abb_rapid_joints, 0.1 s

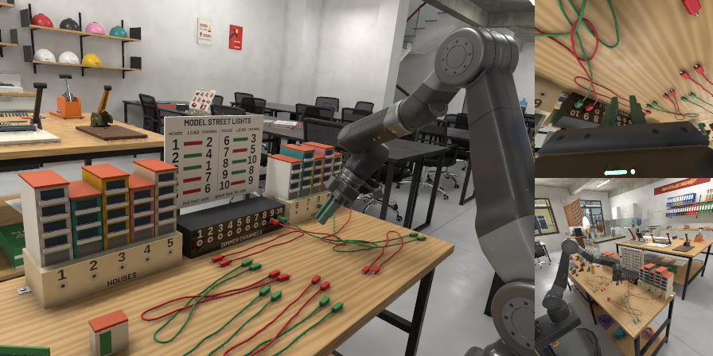R joints 21 37 78 34 59 -86, 591 -150 104, 33 38 -86, -75 66 0, 20. Torso joints 323. Base. Camera 50 663 466, 66 -71 -26, -71 -70 8
MoveAbsJ [21.1,37.1,77.8,33.6,58.6,-86.2], vmax, fine, tool0;
g_MoveTo 19.8;
Set_torso [323.3];
Set_base [0.0,0.0,0.0];

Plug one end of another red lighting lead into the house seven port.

MoveAbsJ [25.1,36.3,80.5,32.2,69.3,-107.7], vmax, fine, tool0;
g_MoveTo 19.3;
Set_base [0.1,0.0,0.0];
